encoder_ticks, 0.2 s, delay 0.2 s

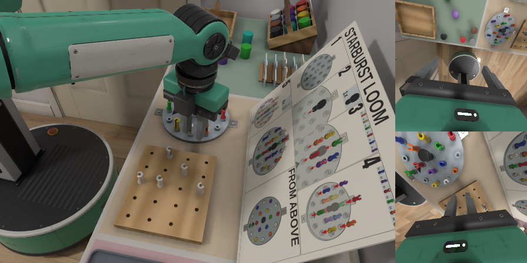R joints 95 30 -105 81 -84 78 -19, 679 -168 881, 0 0 -100, 94 -35 0, 22. L joints 110 37 -87 101 -71 102 -114, 551 156 1119, 0 0 -100, 0 -100 0, 110. Torso joints 575. Camera 757 -556 1302, -12 67 -73, 98 22 4
3134,2390,851,2972,1098,2937,1826,22,3299,2472,1060,3193,1236,3205,748,110,575

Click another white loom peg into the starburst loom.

3130,2445,831,2885,1116,2928,1944,22,3299,2472,1059,3193,1236,3205,748,110,575
